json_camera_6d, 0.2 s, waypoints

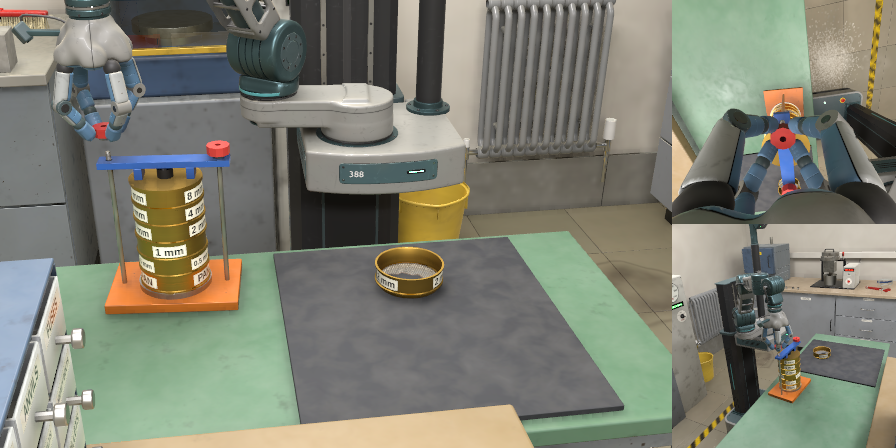R -335 -142 1248, 0 90 45, 73 -30 61, 27, tips 0 -23 157, 21 0 157, 0 23 157, -24 0 157. Base. Camera 707, 0 -89 -45
{"arm": {"position": [-0.335, -0.142, 1.248], "rotation": [-0.681, -0.326, 0.656, 0.732, -0.304, 0.609], "gripper": 0.027, "thumb": [0.000, -0.023, 0.157], "index": [0.021, 0.000, 0.157], "middle": [0.000, 0.023, 0.157], "ring": [-0.024, 0.000, 0.157]}, "base": [0.000, 0.000, 0.000]}

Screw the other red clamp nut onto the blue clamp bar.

{"arm": {"position": [-0.334, -0.128, 1.253], "rotation": [-0.681, -0.323, 0.657, 0.732, -0.303, 0.610], "gripper": 0.012, "thumb": [0.000, -0.009, 0.150], "index": [0.000, -0.001, 0.146], "middle": [0.000, 0.002, 0.145], "ring": [-0.003, -0.001, 0.145]}, "base": [0.000, 0.000, -0.001]}
